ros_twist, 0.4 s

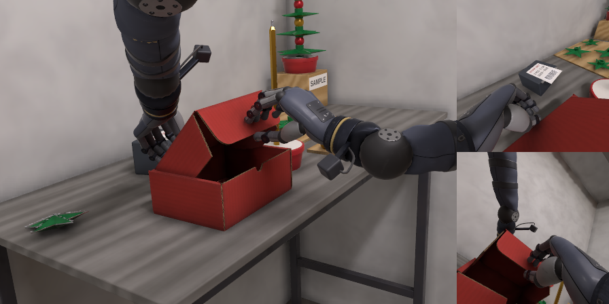R 530 -47 949, 93 1 -38, 38 4 92, 16, tips 15 29 126, 21 61 126, 4 60 126, -13 57 121, -29 52 109. L 702 -26 882, -6 -44 -90, -99 15 0, 4, tips 17 -37 125, 21 -57 126, 4 -56 125, -12 -57 121, -27 -59 110. Base. Camera -12 593 1148, 66 -69 -28, -73 -68 -6

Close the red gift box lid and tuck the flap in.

right_twist: {linear: {x: -0.009, y: -0.002, z: -0.015}, angular: {x: -0.05, y: 0.41, z: 0.00}}
right_gripper: {position: 0.026}
right_thumb: {thumb_x: 0.000, thumb_y: -0.025, thumb_z: 0.001}
right_index: {index_x: 0.000, index_y: 0.032, index_z: -0.001}
right_middle: {middle_x: 0.001, middle_y: 0.026, middle_z: 0.000}
right_ring: {ring_x: 0.001, ring_y: 0.025, ring_z: 0.003}
right_little: {little_x: 0.001, little_y: 0.040, little_z: 0.000}
left_twist: {linear: {x: 0.000, y: 0.000, z: 0.000}, angular: {x: 0.00, y: 0.00, z: 0.00}}
left_gripper: {position: 0.022}
left_thumb: {thumb_x: -0.004, thumb_y: -0.002, thumb_z: 0.000}
left_index: {index_x: 0.000, index_y: 0.000, index_z: 0.000}
left_middle: {middle_x: 0.000, middle_y: 0.000, middle_z: 0.000}
left_ring: {ring_x: 0.000, ring_y: 0.000, ring_z: 0.000}
left_little: {little_x: 0.000, little_y: 0.000, little_z: 0.000}
cmd_vel: {linear: {x: 0.000, y: 0.000}, angular: {z: 0.000}}
